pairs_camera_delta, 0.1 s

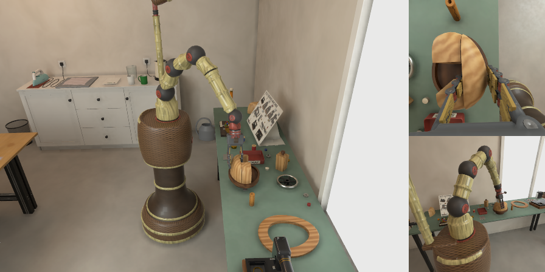R 177 161 1693, 3 97 26, -100 3 0, 49. Base. Camera 1083, -3 -88 -48

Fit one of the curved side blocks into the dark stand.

position x=+0 y=+5 z=+2 rotation rx=+0.1 ry=+0.1 rz=+0.3 grip=-12 | base forward=+0 left=+0 turn_left=+0.0
